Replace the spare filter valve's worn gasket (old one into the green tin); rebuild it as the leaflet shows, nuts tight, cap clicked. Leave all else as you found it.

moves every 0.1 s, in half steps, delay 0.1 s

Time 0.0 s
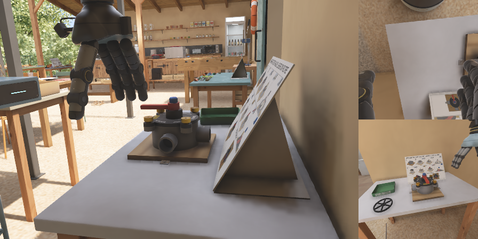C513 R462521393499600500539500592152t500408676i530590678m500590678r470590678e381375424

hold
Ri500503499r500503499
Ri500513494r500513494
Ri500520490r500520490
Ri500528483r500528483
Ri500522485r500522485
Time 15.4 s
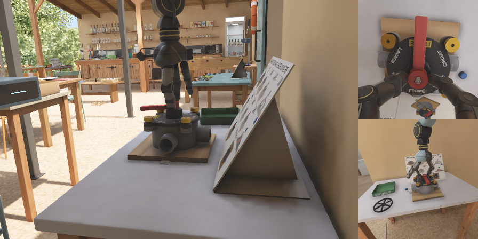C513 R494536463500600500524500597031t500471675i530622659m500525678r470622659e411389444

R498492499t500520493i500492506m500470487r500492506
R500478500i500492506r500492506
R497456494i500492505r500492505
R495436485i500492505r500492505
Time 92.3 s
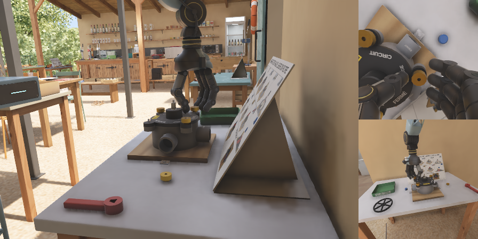C513 R511542477500600500593500536034t500470676i530527678m500528678r470527678e422399463

R499498502500608500500e490502557
R498498503500606500500
R499500502500606500500
R502502501500604500500
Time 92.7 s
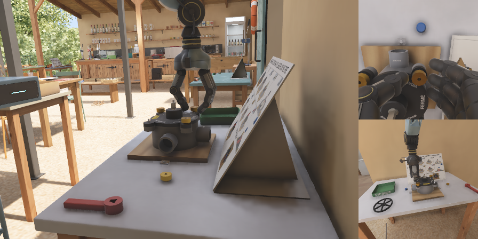C513 R511542477500600500593500462034t500470676i530527678m500528678r470527678e421400473

R502500501500604500500
R501500503500602500500
R501498503500602500500
R502500501500602500500
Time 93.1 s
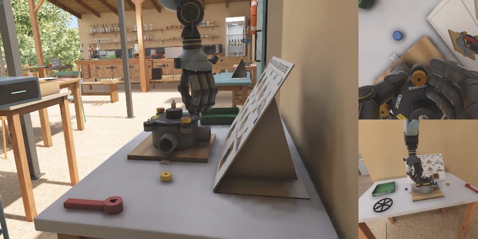C513 R511542477500600500544500410034t500470676i530527678m500528678r470527678e420402482

R503500499500602500500
R501500498500600500500
R501500498500600500500e493520551
R501502498500602500500
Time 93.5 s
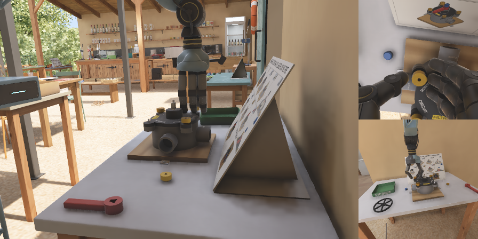C513 R511542477500600500474500403034t500470676i530527678m500528678r470527678e419405491

R502502501500602500500
R501500498500600500500
R501500498500574500500
hold
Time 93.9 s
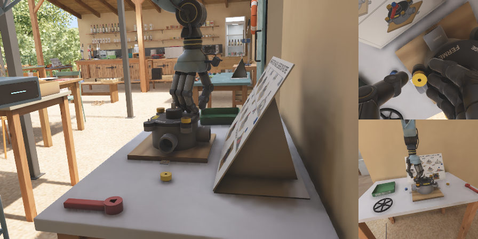C513 R512542477500600500418500443034t500470676i530527678m500528678r470527678e418409501

R501500498500508500500
hold
hold
R500500500500496500500t500503500i500498500m500498500r500499500
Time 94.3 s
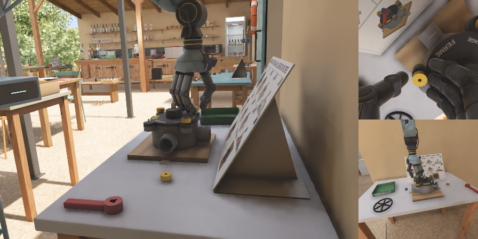C513 R512543477500600500413500450034t500470676i530527678m500528678r470527678e418410503

Rt500506500i500495500m500494500r500495500
R500498500500496500500t500509500i500491500m500491500r500492500
R500498500500496500500t500505500i500491500m500500499r500490500
R502500501500496500500t500505500i500495500m500501499r500496500
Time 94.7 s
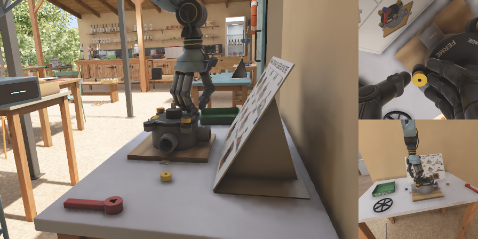C513 R512542477500600500414500448026t500476676i530521678m500525679r470522678e418410502

R502500501500490500500t500502500i500496500r500496500
R499500502500458500500t500505498i500499499m500494499r500500499
R497498501500422500500t500509497i500497499m500491499r500498499
R498498499500402500500t500513495i500496498m500489498r500496498
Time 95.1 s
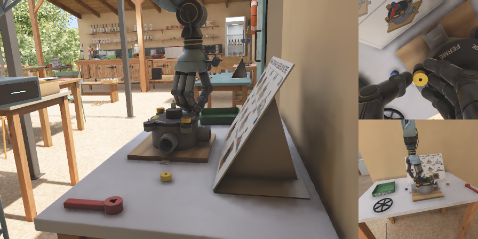C513 R512543477500600500426500433024t500479676i530517677m500526678r470517677e418409501

R497498501500398500500t500512495
R497500501500398500500t500512495i500496499m500489497r500496499e502480462
R497498498500398500500m500488497
R497498498500398500500t500511496
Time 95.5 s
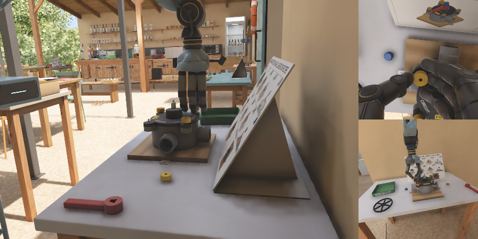C513 R511543478499600500488500401022t500480675i530513676m500526679r470514676e419405493

R498498496501398498500
R498498496501398498500
R498498496500398500500
R499498495500398500500
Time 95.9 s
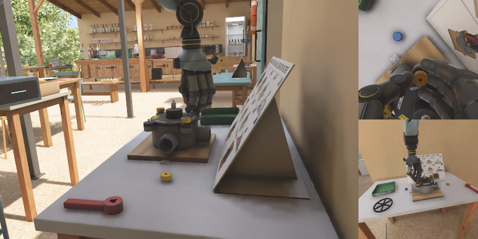C513 R511543478500600500557500418022t500480675i530511676m500526679r470513676e419402483

R500498496500398500500
R500498496500398500500
R500500496500396500500
R501498494500394500500
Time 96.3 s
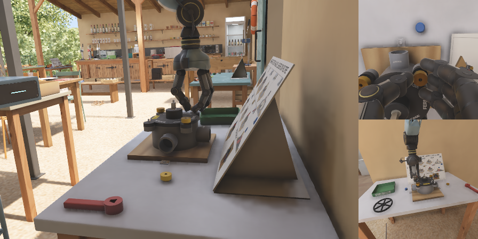C513 R510542477500600499597500476022t500480675i530511676m500526679r470513676e420400474

R503498495500394500500e509500454
R503500495499394502500
R504498498499394502500
R504498498500392500500
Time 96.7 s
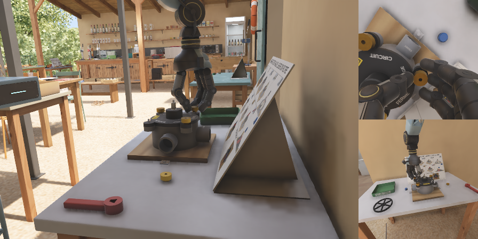C513 R510542476500600499588500548022t500480675i530511676m500526679r470513676e422399464

R504500498500392500500
R504500498500394500500
R505500499500396500500m500487496
R504500500500396500500
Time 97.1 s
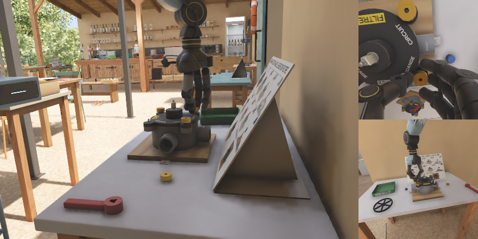C513 R511542476500600500531500595022t500480675i530511676m500526679r470513676e423400454

R504500500500396500500
R504500500499398502500
R503500502499398502500e511512462
R503500502500398500500
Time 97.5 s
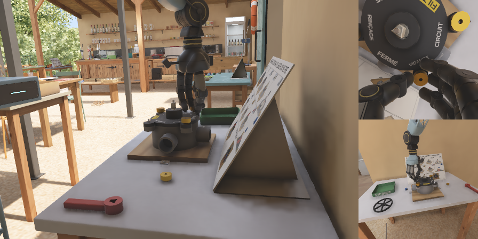C513 R512542476500600500460500592022t500481675i530511676m500526679r470513676e426402444

R501500503500398500500
R501500503500398500500
R501500503498398499500
R501500503500398500500
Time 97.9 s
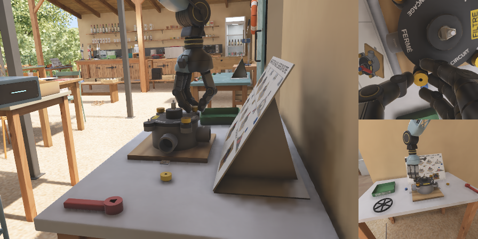C513 R512542476499600500410500543022t500481675i530511676m500526679r470513676e428405436

R499500502500398500500
R499500502500424500500
R497500501501462498500
hold
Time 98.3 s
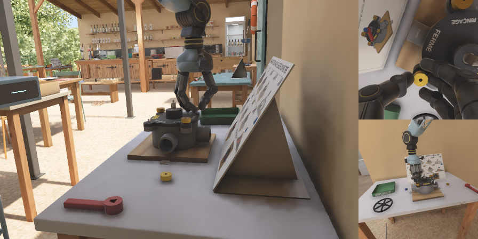C513 R512542477500600500401500484022t500481675i530511676m500526679r470513676e429409428

R498500499
hold
Rt500507498m500490497
R498500499500502500500t500502499m500497499
R497500498500512500500t500499500m500501500
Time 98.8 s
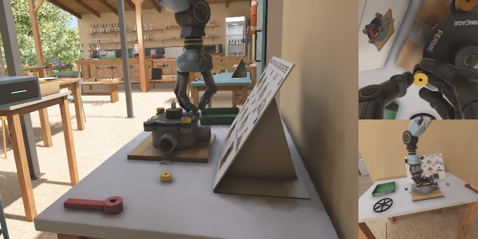C513 R512542477500600500402500482023t500480676i530511676m500526679r470513676e429409427

R497500498500546500500i500501500r500501500
R498500496500582500500i500502500m500501500r500502500
R498500499500600500500t500500499m500502500
R499500497500604500500t500498499i500504500m500504500r500504500
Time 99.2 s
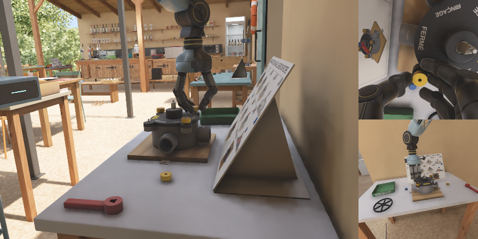C513 R512542477500600500402500521026t500478676i530512676m500527679r470514676e429407430

R499498497500602500500t500492500i500511501m500506500r500510501
R498498499500602500500t500491500i500512502m500504500r500511502
R497498501500602500500t500494501i500510502m500501500r500509502
R498500499500602500500i500506501m500498499r500505501
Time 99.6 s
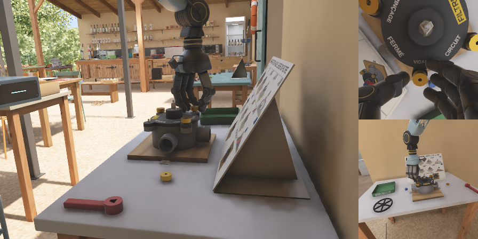C513 R512543476500600500440500580038t500471676i530523677m500532679r470523677e427404439

R498498499500602500500m500497499
R498500499500602500500m500496499r500502500e488488551
R498500499500602500500m500497500
R497498501500604500500i500501500
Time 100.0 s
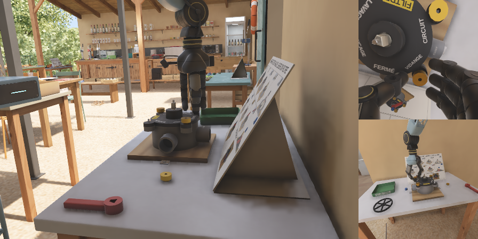C513 R511543476500600500508500600036t500470676i530527678m500529678r470527678e425401449

R497498501500606500500
R497500501500606500500
R499500502500606500500
R499500502500606500500
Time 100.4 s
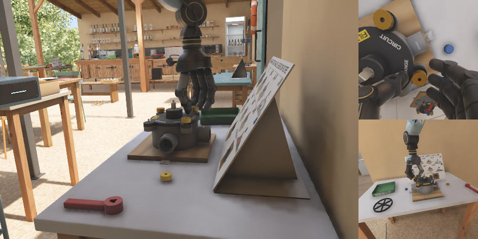C513 R511542476500600500574500568035t500470676i530528678m500528678r470527678e423400458

R499498502500606500500
R499500502500606500500
R499500502501606498500
R499500502501606498500e492504553
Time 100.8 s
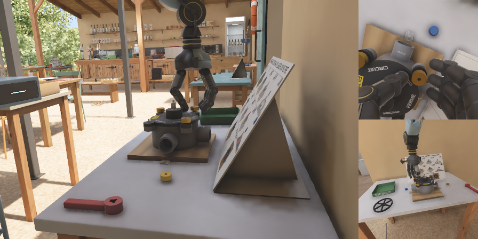C513 R511542477500600500600500499035t500470676i530528678m500528678r470527678e422400468

R499500502500604500500
R501500503500602500500
R502500501500600500500
R502498501500600500500
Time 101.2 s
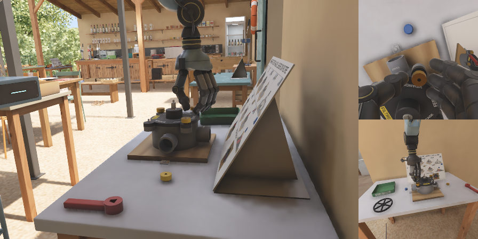C513 R511543477500600500574500432035t500470676i530528678m500528678r470527678e420401478

R502498501500602500500
R502500501500602500500
R500502500500602500500
R500502500500602500500
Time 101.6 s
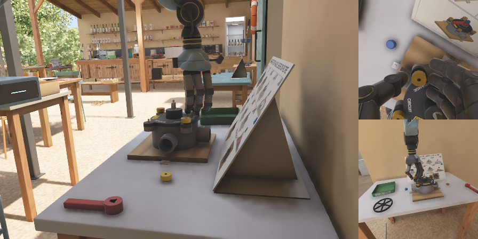C513 R511542477500600500511500401035t500470676i530528678m500528678r470527678e419403487

R502500501500602500500e494520550
R503500499500602500500
R501500498500602500500
R502500497500600500500
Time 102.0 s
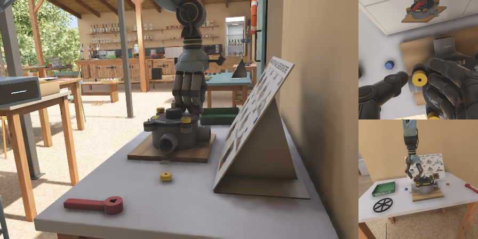C513 R512542477500600500443500418035t500470676i530528678m500528678r470527678e418407496

R501500498500576500500
R500500500500538500500
hold
hold
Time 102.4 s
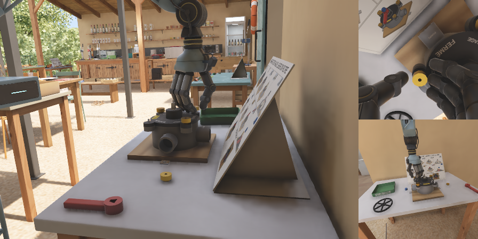C513 R512542477500600500413500450035t500470676i530528678m500528678r470527678e418410502

R500500500
Rt500503500i500498500m500498500r500499501
R500500500500498500500t500506500i500495500m500494500r500496501
R502500501500496500500t500509500i500492500m500491500r500492500
Rt500506500i500490500m500494500r500493500
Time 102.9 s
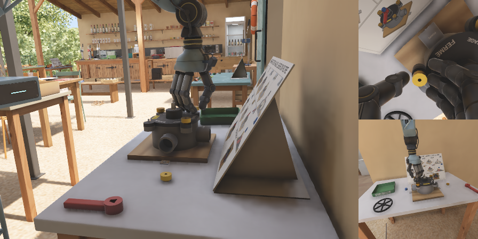C513 R512542477500600500414500449029t500473676i530525678m500525678r470525678e418410502

R502500501500496500500t500506500i500495501m500500499r500494500
R502500501500496500500t500505500i500496500r500495500
R500500500500486500500t500504498i500500499m500495498r500499499e500500500
R498500499500454500500t500507497i500498498m500490498r500498498
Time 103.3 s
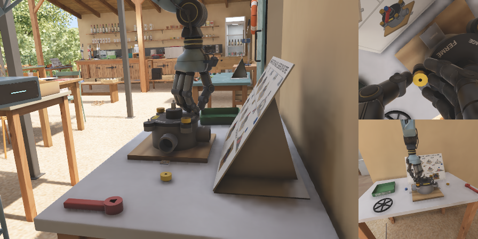C513 R512542477500600500415500447024t500479676i530518678m500527678r470518678e418410502

R497500501500420500500t500511495i500496498m500487497r500496498
R497498501501402498500t500512495
R497498501501398498500
R497498501500398500500i500498499m500488497
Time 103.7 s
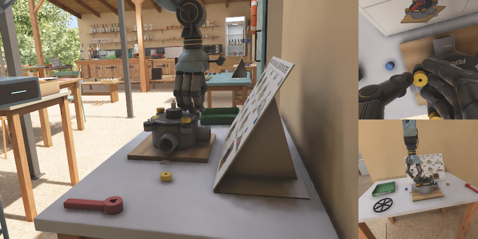C513 R512542478500600500456500410022t500480675i530514676m500525678r470515676e418407497

R497498498500398500500r500499500
R497498498500398500500i500499500m500487497
R497498498500398500500
R498498496500398500500e504486458
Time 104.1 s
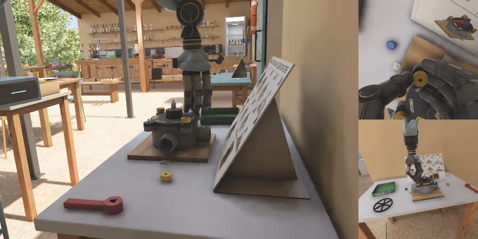C513 R511542478500600500526500403022t500480675i530513676m500525679r470514676e419403487

R498498496500398500500
R498498496500398500500
R499498495500398500500
R500498496500398500500
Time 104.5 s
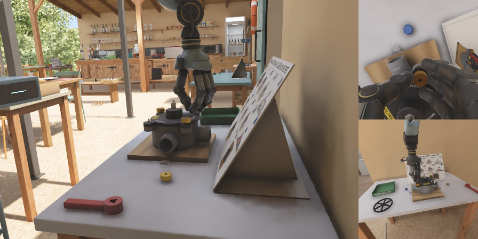C513 R510542477500600499583500444022t500480675i530513676m500525679r470513676e420401479

R500498496500398500500
R500498496502398501500
R501500494502396501500
R503500495500394500500
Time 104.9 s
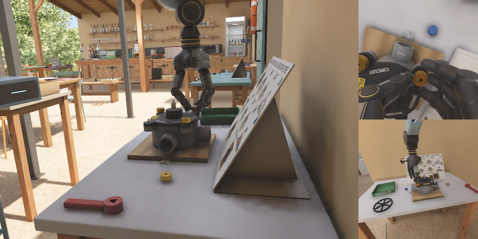C513 R510542477500600500599500513022t500481675i530513676m500526679r470513676e421399469

R502498497500394500500
R502498497500394500500t500510497i500499500m500485496r500499500
R504500498500394500500e508504458
R504500498500396500500
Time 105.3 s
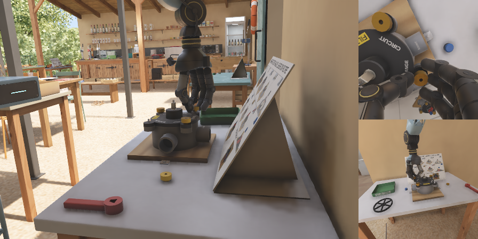C513 R511542476500600500563500577022t500481675i530512676m500526680r470513676e423399458

R503500499498398499500
R503500499500398500500
R503500502500398500500i500499500m500484495r500499500
R504500500500398500500
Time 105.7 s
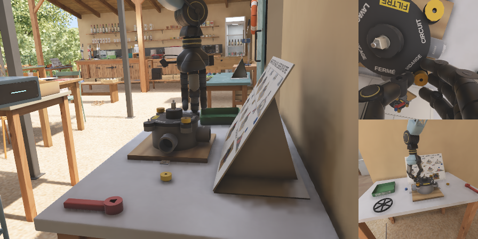C513 R511542476500600500496500600021t500482675i530512676m500526680r470512676e424400450

R502500501500398500500
R502500501500398500500
R502500501500404500500
R502500501500434500500
